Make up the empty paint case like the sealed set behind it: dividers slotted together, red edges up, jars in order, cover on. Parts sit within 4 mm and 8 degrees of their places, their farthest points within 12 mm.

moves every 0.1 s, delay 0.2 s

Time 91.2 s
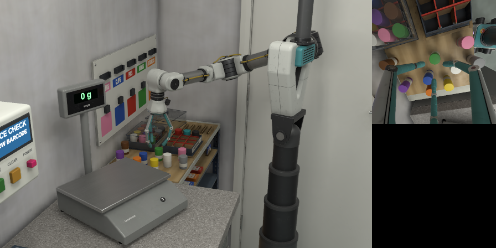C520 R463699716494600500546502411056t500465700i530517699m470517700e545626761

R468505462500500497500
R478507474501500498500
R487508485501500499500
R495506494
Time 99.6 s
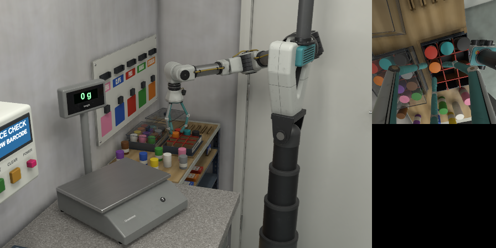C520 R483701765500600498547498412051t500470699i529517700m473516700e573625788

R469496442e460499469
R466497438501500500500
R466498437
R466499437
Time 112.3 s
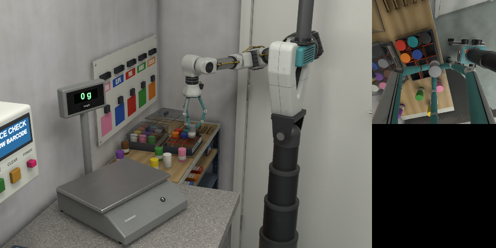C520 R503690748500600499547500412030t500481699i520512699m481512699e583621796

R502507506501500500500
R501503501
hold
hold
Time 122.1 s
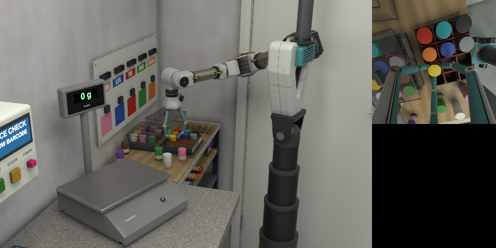C520 R481707755500600500547500412032t500478699i522512699m482510699e568627784

R497481495500501501500t500495500i505502500m494503500
R491478491500502501500t500490500i508505500m489506500
R479480481501503503500i506504500
R466485471501505503500i502502500
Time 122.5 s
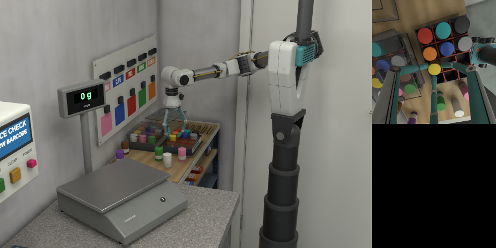C520 R480704755500600500546500411039t500475699i524514699m479512699e568626784

R455492462502506504500
R448495458502506505500
R445497455502506505500
R445497454501506506500
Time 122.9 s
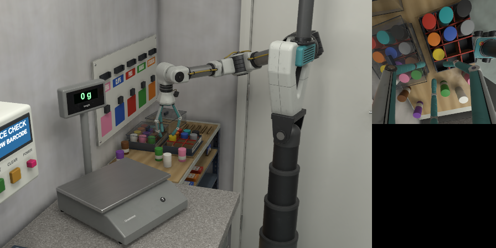C520 R471699747496600501542502409056t500466699i530517699m470517699e559625778

R445498454501507506500
R445498454501506506500e460491443
R445498455501506506500e461488437
R446498456501506506500e464486431
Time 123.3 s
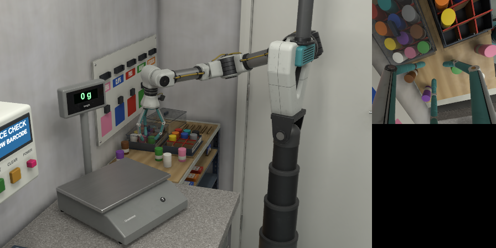C520 R452698733491600503535506406056t500466699i529517699m470517699e545624762

R452500460501507506500e470488430
R460504466501507506500
R472507476501506506500
R484508486501505505500
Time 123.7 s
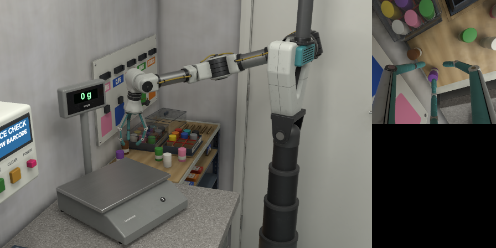C520 R435698720486599504529508405056t500466699i529517699m470517699e532619739

R493506493
hold
hold
R502499499500500501500
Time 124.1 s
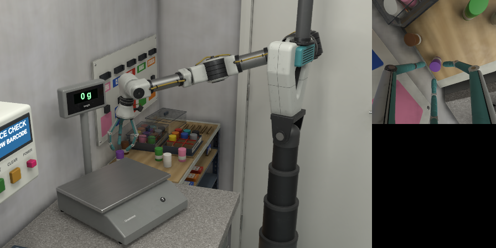C520 R425701712481598506521510403056t500466699i529517699m470517699e529619726

hold
hold
hold
R502506500t500504500i496497500m504497500
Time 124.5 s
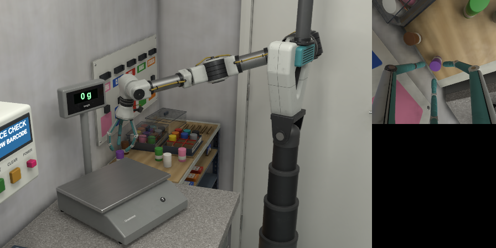C520 R424701712480598506521510403056t500466699i529517699m470517699e529619726

R501513499
R501517499t500504500m504498500
R501514498t500504500i496498500m505498500
R502508499t500504500i496498500m504498500
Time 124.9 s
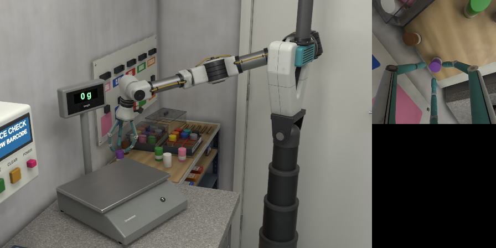C520 R425702712480598506521510403051t500468699i527516699m472516700e529620726

Rt500504500i496498500m504497500
Rt500504500i496498500m504497500
R501498499t500504500i496498500m504498500
R501494499t500504500i496498500m504498500
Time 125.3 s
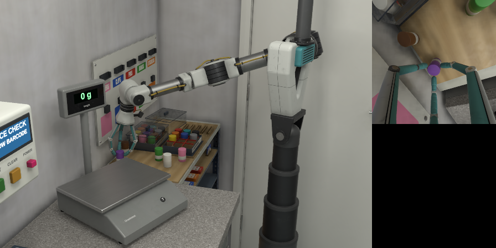C520 R425707712480598506521510403039t500474699i522513699m478513699e529621723

R502489499t500499500i501500500m505498500
R508482503500499500500t500503499i495497498m505497498
R516477508500498500500t500508498i488493496m511494496
R529474517500497500500t500511497i487492496m509494496
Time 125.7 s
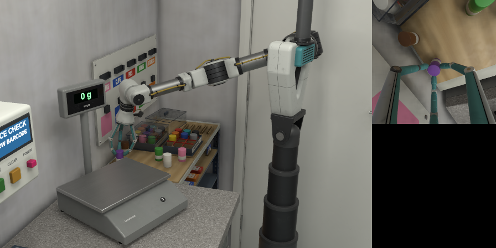C520 R424706712480598506521510403034t500476699i520512700m481511700e529621723

R542475524500496500500t500511497i486492496m511493496e525505574
R552477530500495500500t500512496i485490495m513492495
R556478532500495499500t500513496i484489494m515491494
R558479533499495499500
